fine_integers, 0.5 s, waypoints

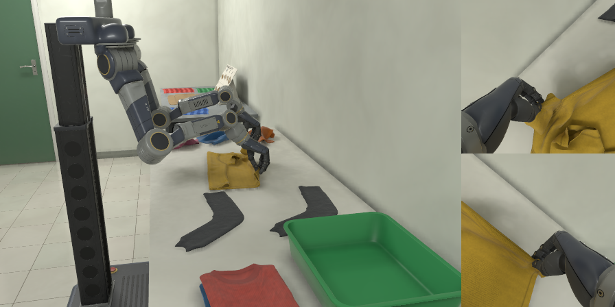R 560 -179 858, 6 0 -100, 100 -2 6, 0, tips 13 40 124, 22 49 125, 4 51 126, -13 47 121, -28 49 109. L 590 88 889, -3 2 -100, -99 10 3, 0, tips 13 -50 120, 22 -57 126, 3 -58 127, -13 -49 122, -28 -51 109. Base. Camera 212 -1543 1377, 16 94 -31, 98 -18 -1
55966,-17888,85763,22087,21655,648,0,1332,4041,12441,2193,4935,12539,431,5134,12637,-1290,4729,12117,-2753,4899,10933,59002,8792,88881,20974,-23227,-500,0,1337,-5037,12019,2238,-5664,12589,321,-5824,12687,-1269,-4919,12195,-2807,-5128,10898,0,0,0

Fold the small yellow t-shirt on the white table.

52925,-17848,85763,21790,21072,1394,0,2150,8225,9946,1804,2471,11171,510,3608,11809,-1287,4712,12108,-2746,4896,10933,53904,8694,88881,22850,-22635,858,0,2010,-7838,10222,1928,-3243,11386,479,-4279,11924,-1269,-4911,12194,-2798,-5126,10899,18,5,1
